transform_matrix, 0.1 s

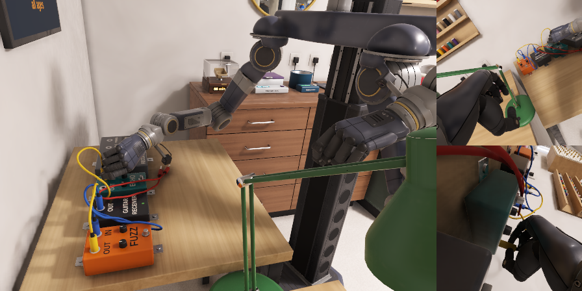R 660 -161 66, 89 -24 -37, 28 96 5, 1, tips 16 35 105, 18 57 107, 7 45 63, -10 43 56, -22 42 51. L 324 281 222, 20 -24 -95, -93 25 -26, 14, tips 17 -26 106, 17 -68 108, 6 -43 74, -10 -40 66, -21 -39 59. Base. Camera 760 566 475, -50 -76 -42, -85 53 6
right matrix: -0.348 0.281 0.895 0.660 0.145 0.959 -0.244 -0.161 -0.926 0.045 -0.374 0.066; gripper: 0.001; thumb: 0.016 0.035 0.105; index: 0.018 0.057 0.107; middle: 0.007 0.045 0.063; ring: -0.010 0.043 0.056; little: -0.022 0.042 0.051
left matrix: -0.303 -0.931 0.202 0.324 -0.938 0.253 -0.236 0.281 0.169 -0.261 -0.950 0.222; gripper: 0.014; thumb: 0.017 -0.026 0.106; index: 0.017 -0.068 0.108; middle: 0.006 -0.043 0.074; ring: -0.010 -0.040 0.066; little: -0.021 -0.039 0.059
base: 0.000 0.000 0.000

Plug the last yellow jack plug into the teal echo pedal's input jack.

right matrix: -0.365 0.281 0.887 0.659 0.142 0.959 -0.246 -0.161 -0.920 0.036 -0.390 0.053; gripper: 0.000; thumb: 0.021 0.059 0.089; index: 0.024 0.033 0.089; middle: 0.007 0.045 0.062; little: -0.022 0.042 0.050
left matrix: -0.302 -0.932 0.201 0.325 -0.938 0.253 -0.236 0.281 0.169 -0.260 -0.951 0.222; thumb: 0.017 -0.026 0.107; index: 0.017 -0.067 0.108; middle: 0.006 -0.043 0.075; ring: -0.010 -0.040 0.067
